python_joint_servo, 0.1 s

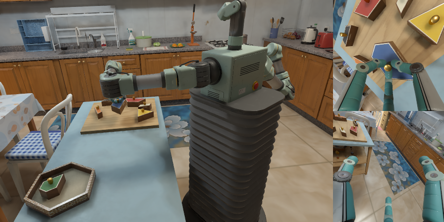R joints -21 39 80 142 -113 106 -124, 287 -417 293, 86 31 -40, 30 -95 -9, 142, tips 0 -82 147, 71 41 147, -71 41 147. L joints 83 64 -84 97 -120 81 -134, 562 370 153, 35 -16 -92, -78 -60 -20, 13, tips 0 15 146, 12 -7 146, -12 -7 146. Torso joints 385. Base. Camera -600 888 665, 72 -55 -43, -62 -78 -4
right.servo_j([-0.359, 0.688, 1.399, 2.487, -1.978, 1.853, -2.171])
right.gripper.move(0.142)
right.move_thumb(0.000, -0.082, 0.147)
right.move_index(0.071, 0.041, 0.147)
right.move_middle(-0.071, 0.041, 0.147)
left.servo_j([1.454, 1.118, -1.459, 1.696, -2.091, 1.408, -2.332])
left.gripper.move(0.013)
left.move_thumb(0.000, 0.015, 0.146)
left.move_index(0.012, -0.007, 0.146)
left.move_middle(-0.012, -0.007, 0.146)
torso.move(0.385)
base.move(0.000, 0.000, 0.000)

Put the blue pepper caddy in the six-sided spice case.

left.servo_j([1.459, 1.123, -1.458, 1.703, -2.096, 1.416, -2.319])
left.gripper.move(0.000)
left.move_thumb(0.000, 0.002, 0.139)
left.move_index(-0.004, 0.002, 0.136)
left.move_middle(0.005, 0.004, 0.135)
